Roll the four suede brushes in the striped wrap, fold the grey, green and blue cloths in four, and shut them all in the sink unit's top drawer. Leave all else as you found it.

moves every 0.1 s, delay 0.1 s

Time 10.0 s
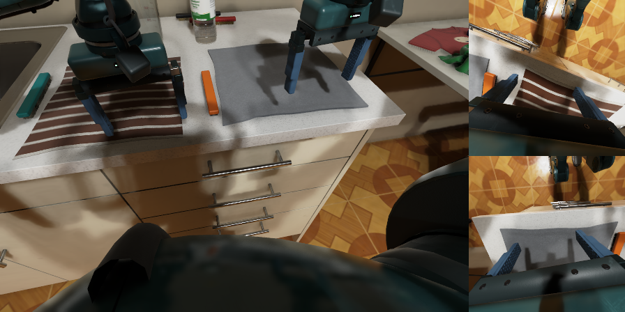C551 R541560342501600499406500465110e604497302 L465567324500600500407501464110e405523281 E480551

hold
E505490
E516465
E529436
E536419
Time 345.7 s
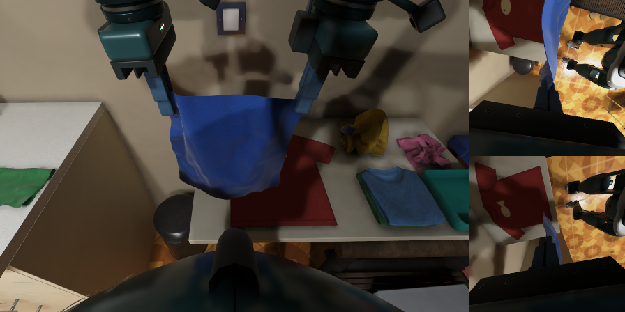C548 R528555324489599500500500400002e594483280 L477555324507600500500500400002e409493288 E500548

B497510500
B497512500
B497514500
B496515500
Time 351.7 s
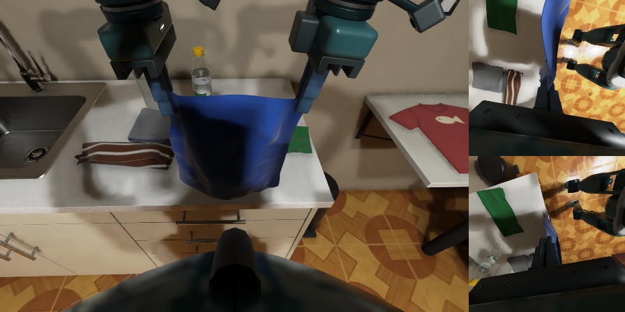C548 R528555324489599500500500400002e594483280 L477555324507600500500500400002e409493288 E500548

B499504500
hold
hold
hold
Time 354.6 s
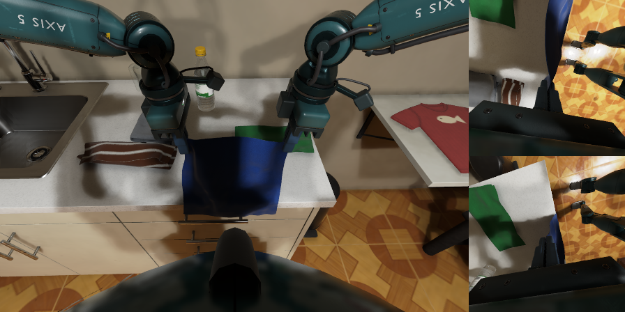C548 R530590338489599500500500400002e590499298 L477590338509600499500499400002e412508301 E500548

R501516525e500526516 L501515525
R501514525e496521514 L500514525
R500513525e493517512 L500513525
R500512524e493519512 L501512524
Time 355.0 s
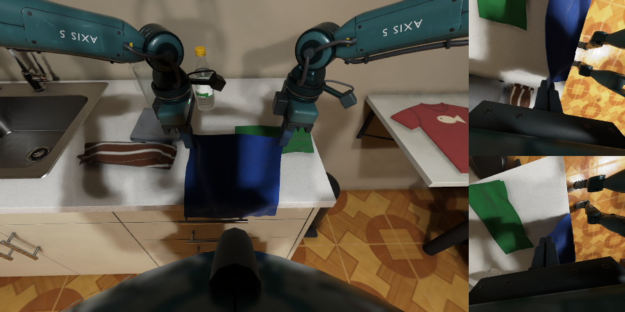C548 R530596348489599500500500400002e588508304 L476596348508600499500499400002e417514305 E500548

R500510524e496521511 L501510523501500500500
R501510525502500500500e494519510 L501509524502500500500
R501509525504500499500 L501509525504500500500
R500507526505500500500 L500509526505500500500
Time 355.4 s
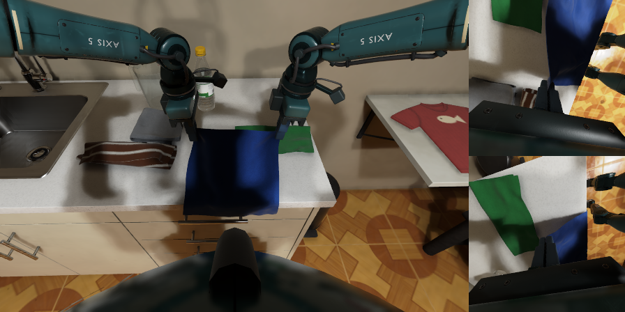C548 R530600359490599502500502400002e585516308 L477600359508600502500502400002e421519309 E500548

R500507525506500500500 L500507526507500499500
R500506524507500500500 L500506524507500499500
R500505519507500500500 L500505519506500500500
R500503514505500500500 L500503514505501500500
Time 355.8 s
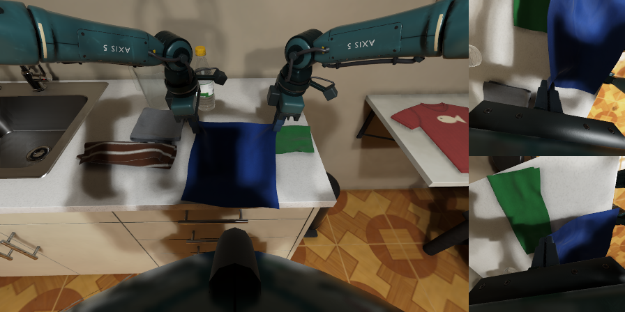C548 R530603370489599512500512401002e582519311 L477603370509599512500512401002e425523311 E500548

R500502508503500500500 L500501508503500500500
hold
hold
hold
hold
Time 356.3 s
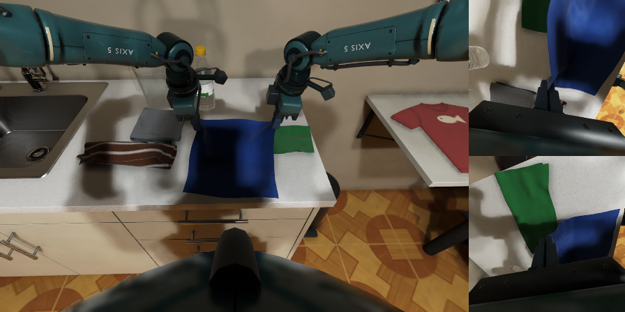C548 R530603371489598514500514401002e582520311 L477603371509599514501514401002e425523311 E500548

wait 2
R500500504501500500500 L499500501501500500500
R500500507502500500500 L498500502502500500500
R500500507502500500500 L497500503503500500500
R500500504503499500500 L496500501504500500500
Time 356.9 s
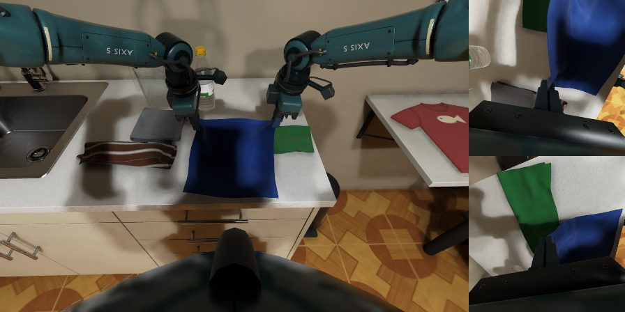C548 R530603373489598516500516401002e581521311 L476603372509598516501516401002e424523311 E500548

R499499495506498501500e511497496 L496499495505500500500
R499497487508496503500e522496492 L496498489507500500500
R498497480508494504500e524494489 L496497485508500500500e483491492
R498498477508494504500e524495489 L497498483509500500500e480497491
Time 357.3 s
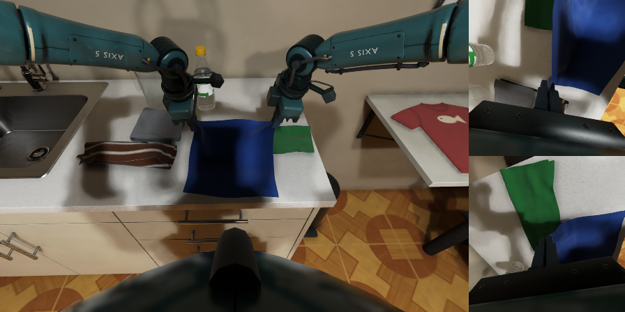C548 R529603369484595525505526404002e588519308 L474603368509596526501526403002e419519308 E500548

R497500478509494503500e523500489 L498501483509500500500e481500492
R497502480509495503500e522505491 L498502484509500500500e486499493
R499505481509495502500e521509491 L499504484509500500500e487502494
R499507482509495502500e520513492 L499506484509500500500e486508495
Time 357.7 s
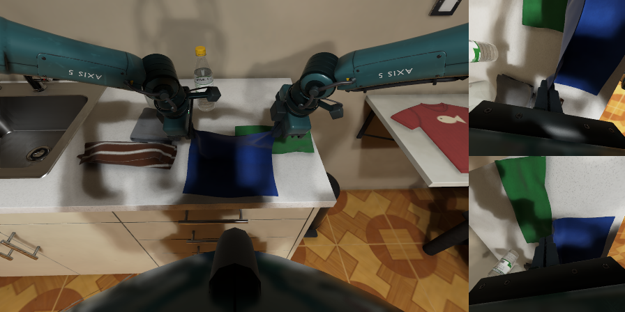C548 R529603360479591536510538408002e599520304 L473603361508592538501538408002e412519305 E500548

R498507482509495502500e520518492 L499507484509500500500e488509496
R498508482509495502500e520522492 L499507485510500500500e491506497
R499509483510495502500e520526491 L499509485510500500500
R499510484511495501500e517528491 L499510485510500500500
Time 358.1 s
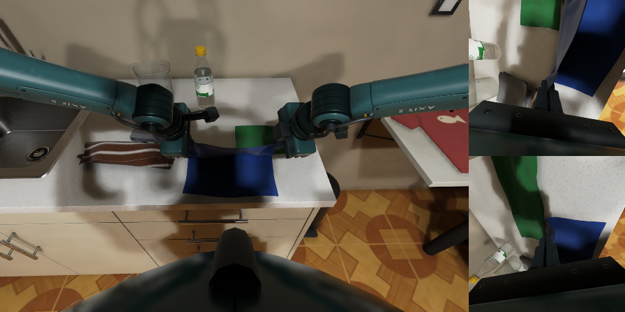C548 R528606352472584546516551415002e607530300 L473606354508586551501551414002e407523304 E500548

R499512484511494501500e517532489 L499511485510500500500
R499512484511494501500 L499512486510500500500
R499512486509495501500e513533487 L500512488509500500500e494523501
R499512487508496501500e511533487 L500512488508500500500e492527500
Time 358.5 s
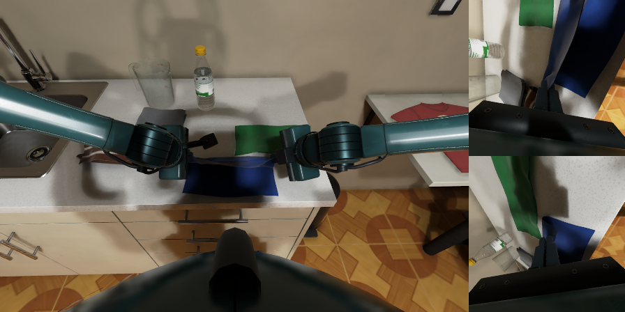C548 R527612345466575557522565427002e614543295 L473612347508576564500564423002e405531304 E500548

R500511488506497501500e509528487 L500511489506500500500e494523500
R500510489505497501500e506524488 L500510490504500500500e498516501
R500509491504498500500e506518490 L500508492503500500500e500511500
R500507494503498500500e503513493 L500507493503500500500e501508501
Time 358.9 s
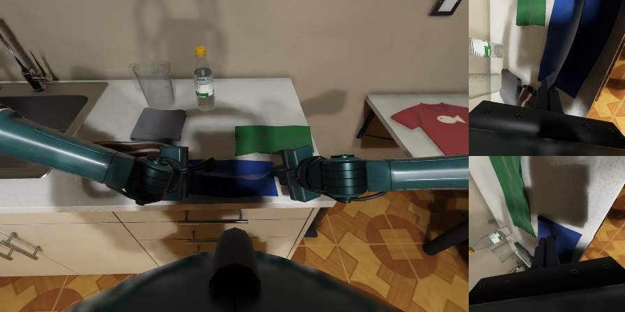C548 R527616340463570562524571434002e617554290 L473616343508571570501570428002e404539304 E500548

R500504497e501507496 L500504496
L500501499
hold
hold
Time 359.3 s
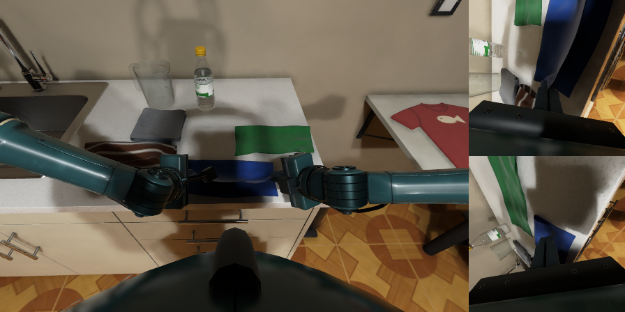C548 R527617339462569562524572435002e618556289 L473617341508570571501571429002e404540304 E500548

hold
R500502499 L500502499
R500504497e501508496 L500504498
R499506497e501516493 L500505497
R499506497e502521489 L500506497
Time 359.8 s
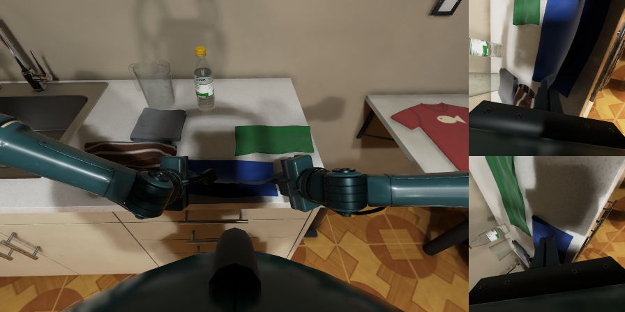C548 R527619338462569562524572435002e618559287 L473619340508570571501571429002e404541304 E500548

R500506496e502525485 L500506497
R501506496e502526483 L500506497e505498503
R500505497e500523485 L501506497e513487508
R500504498e500517488 L500504498e517480510
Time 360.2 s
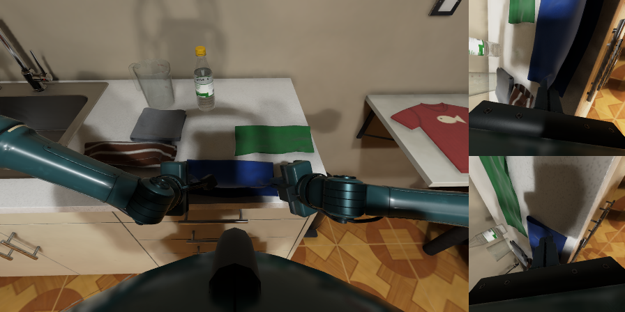C548 R527622336462569562524572435002e619570281 L473622339509570571500571429002e407540306 E500548

Re499510493 Le512485506
hold
hold
R500500500500500500514 L500500500500500500514
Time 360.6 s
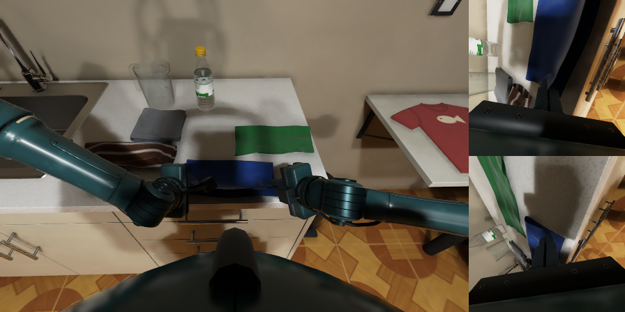C548 R527622336462569562524572435002e619572279 L473622339508570570501571429002e410536307 E500548

hold
hold
hold
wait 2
R501498498 L500498498
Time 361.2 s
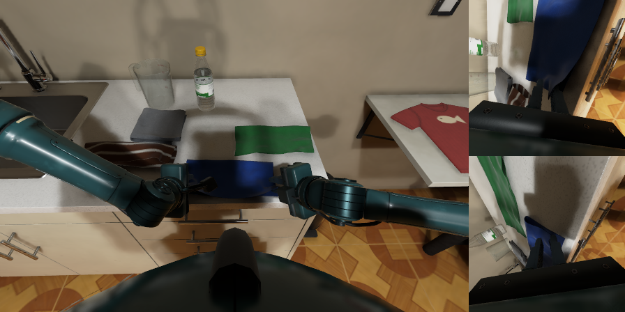C548 R527622336462569562524572435016e619572279 L473622339508570571501571429016e410536307 E500548

R502496496e503502495 L500497495
R503495494500500500503e503503492 L500495492
R504495493e504502492 L499494490500500500503
R504494493e505501492 L499493491
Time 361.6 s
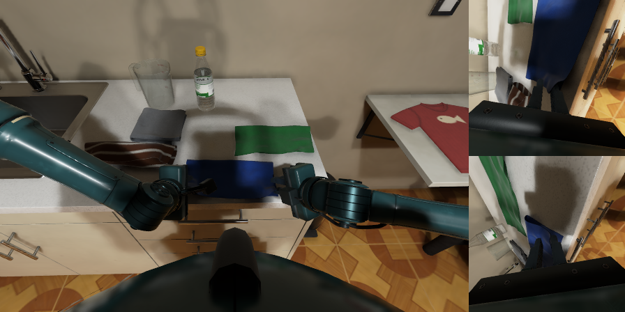C548 R529619333462569562524572435019e620573276 L473620335509570570501571429019e410535307 E500548

R504493492e505500491 L499493492e494501497
R505492493e505499491 L498492494e490503495
R506492494500500500504e506498492 L496491495500500500504e487501493
R507491494500499500500e507497490 L492487497499501500500e480498488
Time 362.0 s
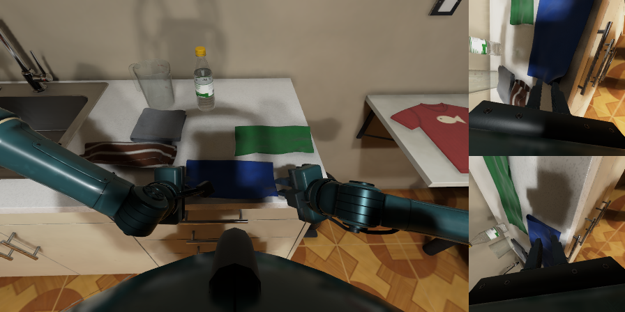C548 R531616331462569562524572435023e623572272 L472616333509570570501571429023e406536305 E500548

R509489494501497499503e509495487 L488482497497501499503e472496481
R510488494501496499500 L484479496496501499500e465495474
R512487495501495499500 L481477496495501498500e463498467
R512487496500495499500 L480477497495501498500e463501463
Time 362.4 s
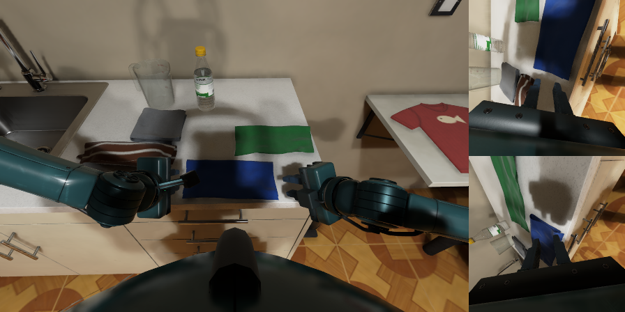C548 R536611328459569560530572438026e627568267 L464606331511575565501566425026e391534293 E500548

R511488496500495500504 L480478496496502499504e469497464
R509490496501495500500 L484483496496502499500
R507492498 L488487498497501499500
R504496499500498500500 L494493499
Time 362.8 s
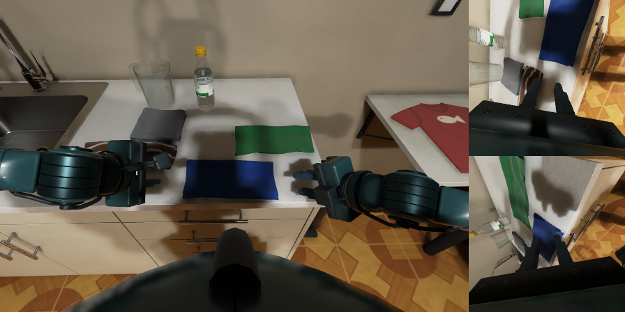C548 R540607327456568558533573440030e631561263 L458599330514578561500562422030e381532280 E500548

R501499500500499500500 L498498500
hold
hold
hold
B503504500
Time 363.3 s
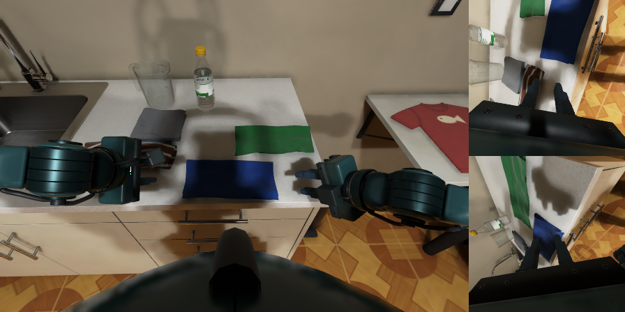C548 R540606327456568558534573440030e632560262 L457599330514578561500562421030e381532279 E500548

B509511500
B516518500
B521525500
B524529501
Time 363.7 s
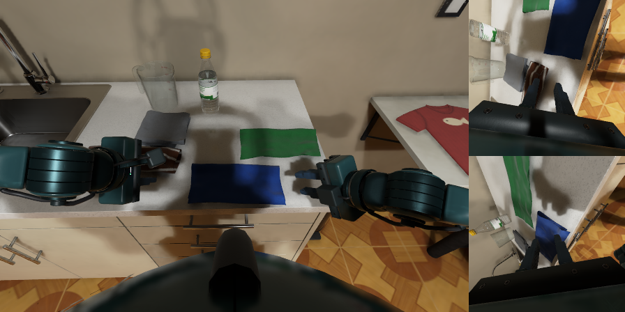C548 R540606327456568558533573440030e632560262 L457599329514578561500562421030e380532279 E500548

B526531501
B526531500
B525530500
B522526500
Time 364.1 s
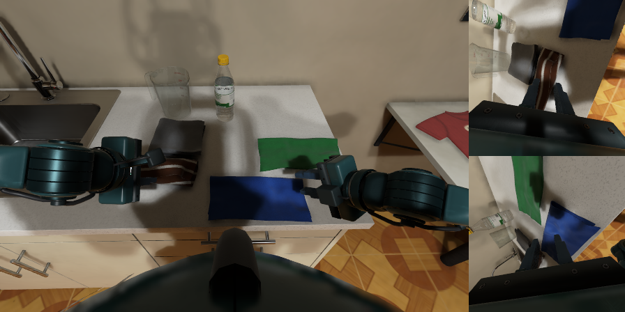C548 R540607327456569558534572440030e632560262 L457599329514578561500562421030e381532279 E500548

B517521501
B511514500
B505507500
hold
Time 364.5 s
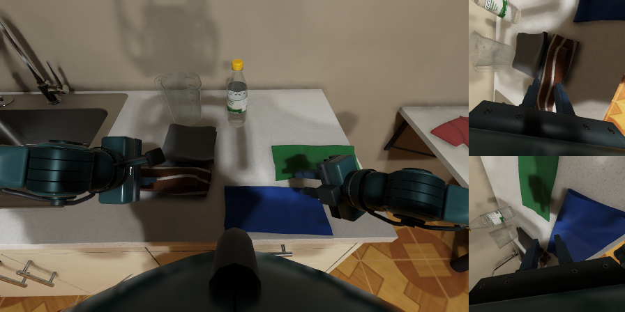C548 R540607327456569558534572440030e632560262 L457599329514578561500562421030e381532279 E500548

hold
hold
hold
L498500503500503501500
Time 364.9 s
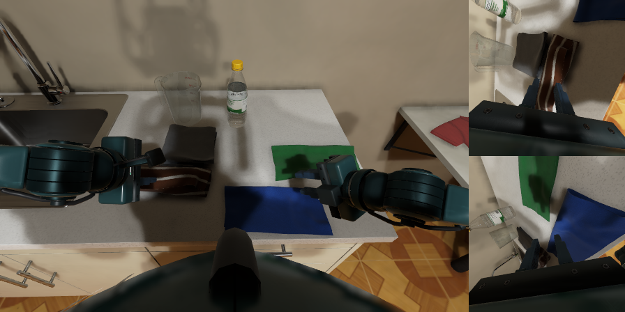C548 R540606327456568558534573440030e632560262 L457599330514578561499562421030e381532279 E500548

L497499506499507502503
L495498508499509503500
L495497510499510504500
L494498511499512504500
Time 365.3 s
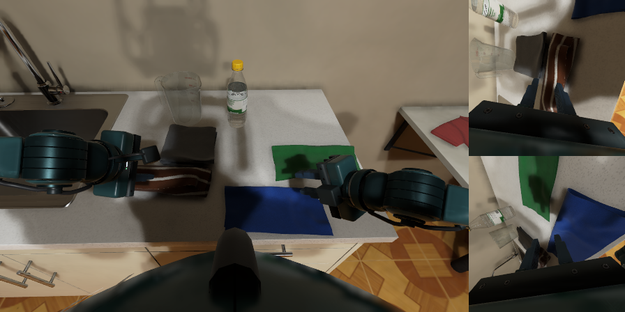C548 R540606327456568558534573440030e632560262 L455598333518579558487561421033e379530276 E500548

L493498512499513505500
L493497512498514505500e497501494
L493497513498515505503e496504494
L492497514498516505500
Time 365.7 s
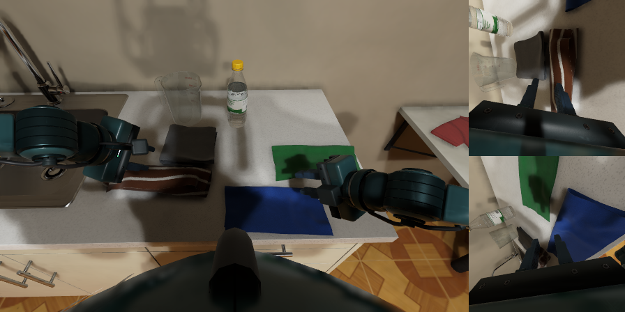C548 R540606327456568558534573440030e632560262 L452597338524582552466557425034e377530273 E500548

L492497515499516506503
L493498515499516506500
L493498515498517506500
L494498516498516505500
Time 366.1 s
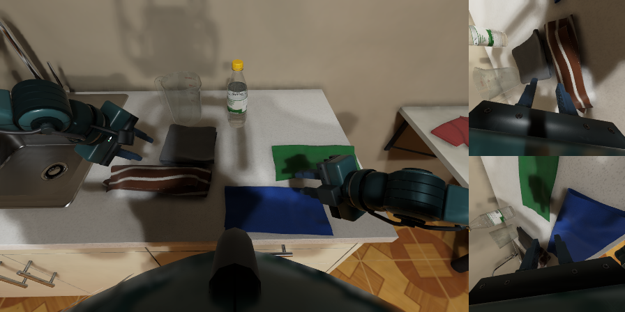C548 R540606327456568558534573440030e632560262 L449596345529586543444551435037e378528275 E500548

L495498516499516505503
L496500515499515505500
L497501515499514505500
L498503517499515506500
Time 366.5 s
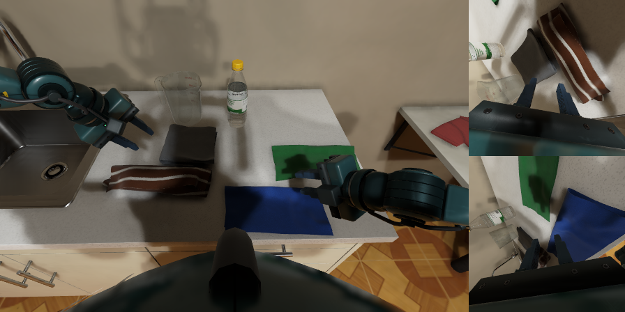C548 R540606327456568558534573440030e632560262 L447596353531589533425544451040e382527280 E500548

L499505520499516506500
L500508521498516506500
L500509522498516506503e518501522
L500511522499516505500e520503523
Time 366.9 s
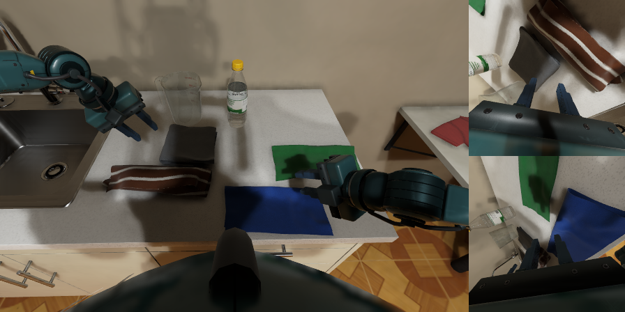C548 R540606327456569558534573440030e632560262 L446599361530592524413537467043e389528289 E500548

L501512523499516505500
L501512522499515505500
L501511520499514505500
L501511518499513505500
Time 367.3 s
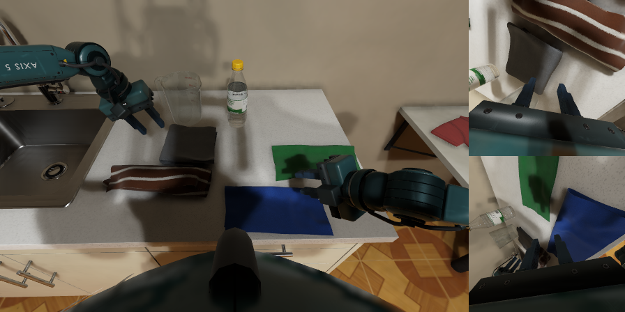C548 R540606327456569558534572440030e632560262 L447604371528595515405530488043e398531299 E500548

L501510517499511504503
L500508514500509503500
L500506510500507503500
L500503506
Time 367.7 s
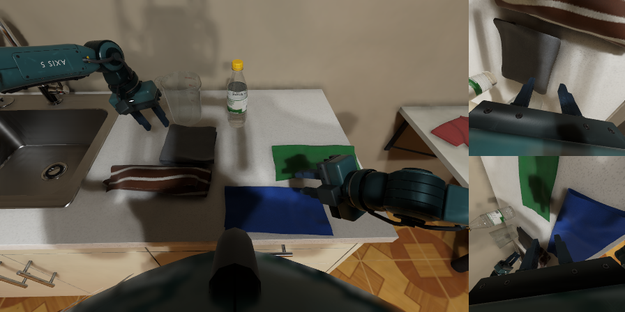C548 R540606327456569558534572440030e632560262 L447608377524596510403524502046e406535305 E500548

hold
L500500500
hold
L500501500
L503505500500500502500
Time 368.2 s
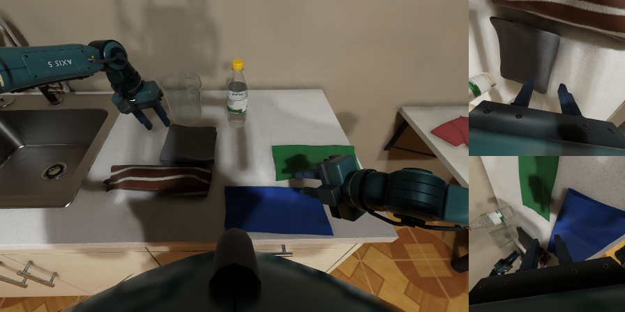C548 R540606327456568558534573440030e632560262 L447608378524597510403524502046e406535305 E500548

L506510499499500504500
L508514499498500505500
L509516499498500505500
L507516500499500505500
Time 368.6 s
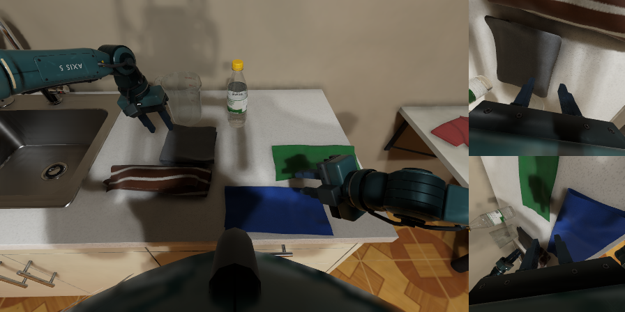C548 R540606327456568558534572440030e632560262 L450613377518598508402518502046e411537308 E500548

L506516500499499504500
L504514500
L501512500
L500511500
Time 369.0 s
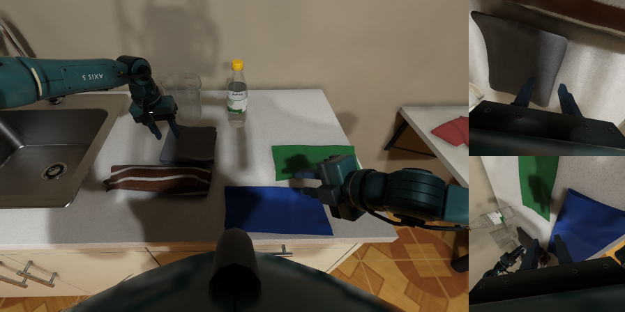C548 R540606327456569558534572440030e632560262 L452619377514599507401514501046e415540309 E500548

L500510500
L501509500
L501509500
L500507500
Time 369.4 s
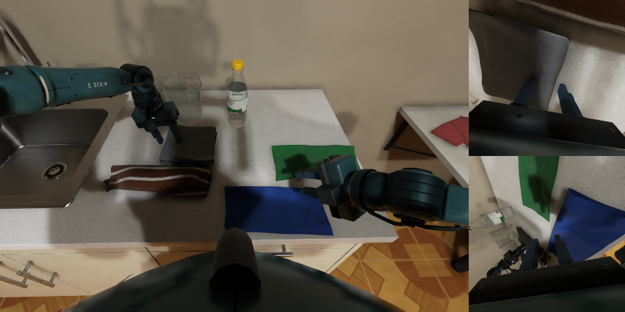C548 R540606327456568558534573440030e632560262 L452624377514599507401514501046e416543310 E500548

L500506500
hold
hold
L502504500499501497493
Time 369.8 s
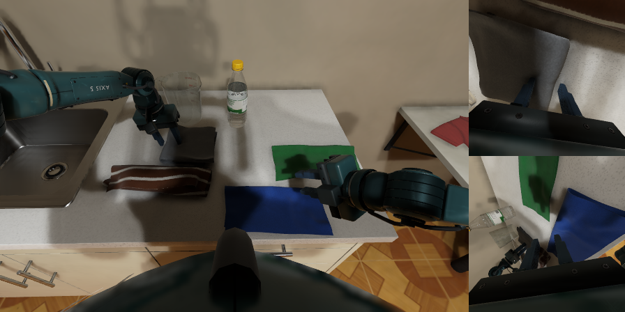C548 R540606327456568558534573440030e632560263 L452625378514599507401514501046e416543310 E500548

L503504500499501494500
L503504499500500494493
L503503499500500494500
L503504500500501494493
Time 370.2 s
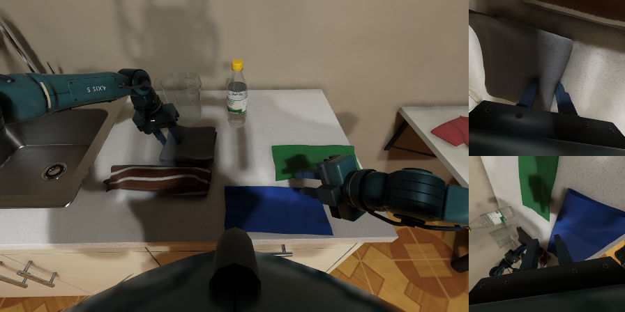C548 R540606327456568558534573440030e632560263 L453625378524597507403524502035e413545309 E500548

L505504499499501492500
L504504499499500491493
L505504499500501491500
L505504499500501495493
